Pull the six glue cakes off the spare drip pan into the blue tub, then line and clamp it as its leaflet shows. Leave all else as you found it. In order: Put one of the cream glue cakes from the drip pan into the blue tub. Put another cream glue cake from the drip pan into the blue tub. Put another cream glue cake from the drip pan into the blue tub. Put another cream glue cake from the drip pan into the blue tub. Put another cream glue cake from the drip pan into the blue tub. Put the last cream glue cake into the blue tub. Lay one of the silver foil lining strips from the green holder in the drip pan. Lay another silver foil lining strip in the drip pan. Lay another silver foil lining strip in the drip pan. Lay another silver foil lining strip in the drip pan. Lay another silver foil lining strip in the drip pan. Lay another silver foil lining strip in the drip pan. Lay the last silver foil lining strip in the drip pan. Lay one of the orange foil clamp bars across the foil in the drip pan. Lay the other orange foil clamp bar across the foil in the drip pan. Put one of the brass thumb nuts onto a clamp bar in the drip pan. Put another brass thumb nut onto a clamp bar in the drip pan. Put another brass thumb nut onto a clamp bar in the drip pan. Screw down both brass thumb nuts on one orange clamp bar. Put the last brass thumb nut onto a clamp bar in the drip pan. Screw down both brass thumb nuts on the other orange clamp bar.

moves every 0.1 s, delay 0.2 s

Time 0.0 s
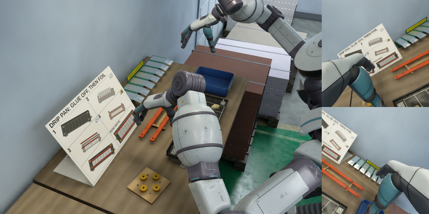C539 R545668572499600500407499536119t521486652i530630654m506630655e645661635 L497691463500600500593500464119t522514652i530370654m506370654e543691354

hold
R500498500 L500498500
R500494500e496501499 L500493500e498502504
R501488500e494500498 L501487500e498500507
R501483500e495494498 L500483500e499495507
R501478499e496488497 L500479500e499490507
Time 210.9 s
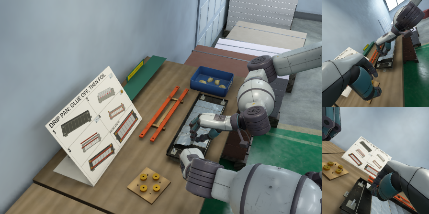C539 R536712465461590517417457537000t522549653i530566654m506567654e619690553 L524698405497598517520517403034t521469653i530415655m506415654e622623316

R503512498493500484500e502506495
R501512499493500484500e502507494
R500510500493500484500e501503495
R500510500493500485500e498497498
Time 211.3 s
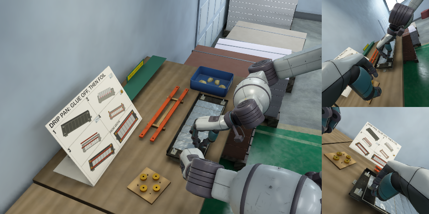C539 R539718464484599507410483540000t522549653i530566654m506567654e621693551 L524698405497598517520517403034t521469653i530415655m506415654e621623316

R500510500495500487500e496493501
R501511500496500490500e496494502
R501508500
R501504500t501508497i499495498m500497499
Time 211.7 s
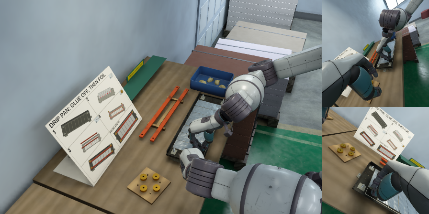C539 R539723463505600498409506540000t522549653i530566654m506567654e620693550 L524698405497599517520517403034t521469653i530415655m506415654e621623316

R502503499t500503499i500498499m500499499
R502503499t500499500i500501500m500501500
R503502499
R503502499i500501500m500501500
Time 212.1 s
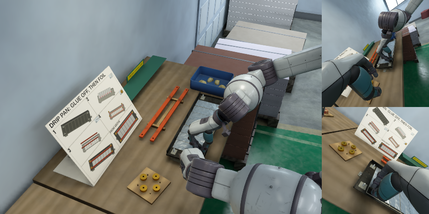C539 R540724463507600497409508540000t522548653i530566654m505567654e620692550 L524698405497598517520517403034t521469653i530415655m506415654e621623316

R504502498t500499500i500501500m500501500
R505501498t500497500i500503500m500503500
R505501498t500493500i500508500m500508500
R505501498t500487500i500512500m500512500
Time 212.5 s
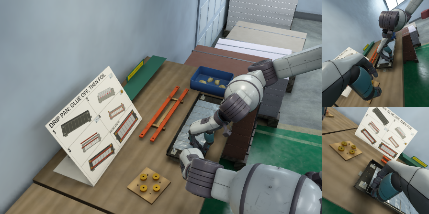C539 R540724463507600496409508541002t522547653i530569654m505569654e620692550 L524698405497598517520517403034t521469653i530415655m506415654e621623316

Rt500482500i500516500m500512501
R503500499t500488500i500516501m500507501
Rt500497500i499512500
Rt500502500i499507500
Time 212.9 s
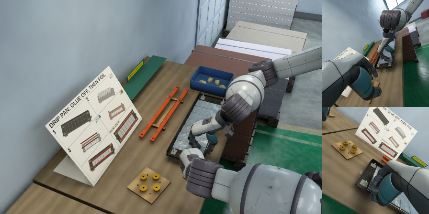C539 R542724462507600496409508540028t522533653i530581654m505581654e620693550 L524698405497598517520517403034t521469653i530415655m506415654e622623316

R500502500500500499500t500499500i499507500m500503500
R503501499i500507501m501505500
R507501497499500498500i500506501m501505500
R510500496499500498500i500503501
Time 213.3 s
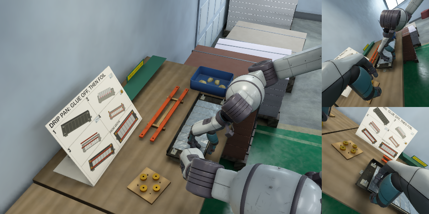C539 R543724462508600496409509540034t522532653i529589653m505584654e620693550 L524698405497598517520517403034t521469653i530415655m506415654e622623316

R508501497499500497500i501499501m499500500
R492501503i501496501m500499500e495491503
R476502510i501494501m500499500e488476509
R467502515501500500500i500496500e489476508
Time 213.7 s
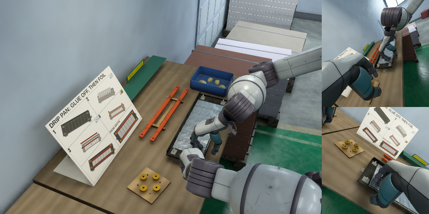C539 R545723461510599495409512540040t522530653i529594655m506587654e621694549 L524698405497598517520517403034t521469653i530415655m506415654e621623316

R465502516501500502500e493484504
R467502515501500504500
R469498514502500506500i500502501
R477485510
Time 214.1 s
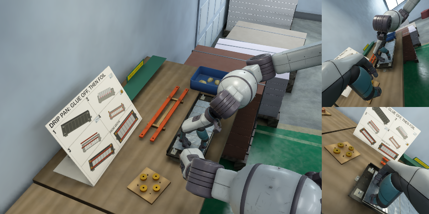C539 R532724467509599496409510540035t522530653i530585654m506587654e617685552 L524698405497598517520517403034t521469653i530415655m506415654e622623316

R487473505e490477504
R494478502i500499500e492478505
hold
hold
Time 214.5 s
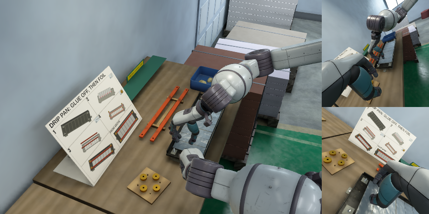C539 R523716470505600498409505540036t522530653i530587655m506587654e614679552 L524698405497598517520517403034t521469653i530415655m506415654e621623316

hold
hold
hold
R497498520500501501500i500498499
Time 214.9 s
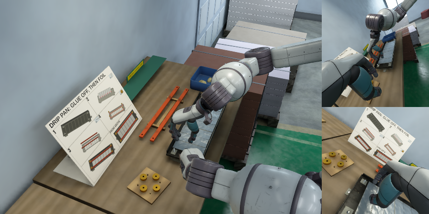C539 R523716470505600498409505540036t522530653i530586655m506587654e613677553 L524698405497598517520517403034t521469653i530415655m506415654e622623316

R493497539501501501500t500503500i500495499m500499500
R491498549501501501500t500501500i500499500e510496533
R492498548500501501500t500502500i500499500e511496532
R492498547500501501500t500506499i500496499m500497499e512497531
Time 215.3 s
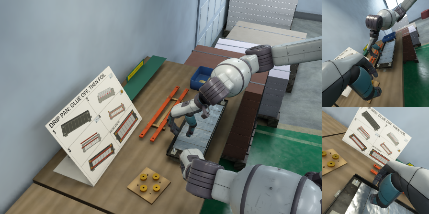C539 R521715481504600499409504541033t522531653i530583654m506586654e615677558 L524698405497598517520518404034t521469653i530415655m506415654e621623316

R491497546501501502500t499500500i500499500m499500500e512496529
R491497546i500502500m500499500e513496527
R491497546500501501500t500497501e513496526
R492499546500501501500e513496525
